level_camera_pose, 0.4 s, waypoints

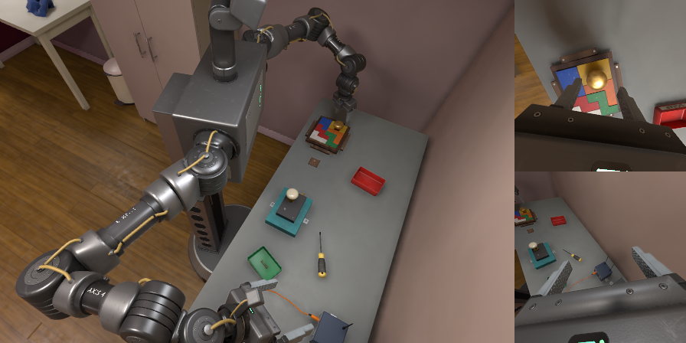R 75 666 116, 79 52 31, 52 -33 -78, 110. L 435 1044 1046, 17 98 5, 55 -5 -83, 65. Base. Camera 1173, 1 83 56, 100 -2 0
R519666279579552531552467422110 L609761511517598505555495417065 B500500500

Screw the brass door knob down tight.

L610754512530595508537497407065
